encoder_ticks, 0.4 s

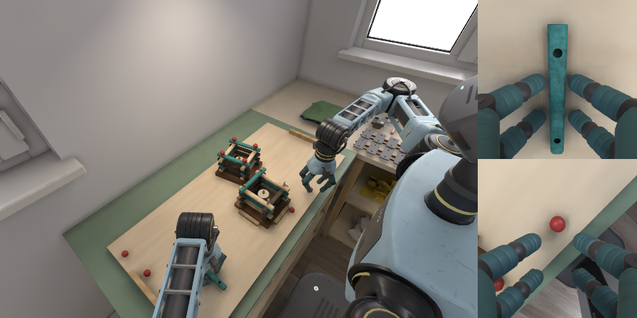R joints 100 62 -99 142 -87 86 39, 305 -170 72, 0 0 -100, -75 -66 0, 26, tips 19 -21 131, 19 21 131, -19 21 131, -19 -21 131. L joints 88 69 -96 122 -94 84 -37, 402 256 30, 0 0 -100, 1 -100 0, 18, tips 19 17 131, 19 -17 131, -19 -18 131, -19 18 132. Torso joints 551. Base. Camera 174 390 681, 47 -56 -69, -77 -64 -1
3187,2750,919,3667,1054,3027,2491,26,19,-21,131,19,21,131,-19,21,131,-19,-21,131,3054,2830,961,3431,977,3005,1631,18,19,17,131,19,-17,131,-19,-18,131,-19,18,132,551,0,0,2048

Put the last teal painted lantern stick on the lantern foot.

3188,2749,919,3666,1054,3028,2491,26,19,-21,131,19,21,131,-19,22,131,-19,-21,131,3053,2829,959,3433,972,3004,1634,9,19,14,130,19,-14,131,-19,-9,131,-19,9,131,551,0,0,2048
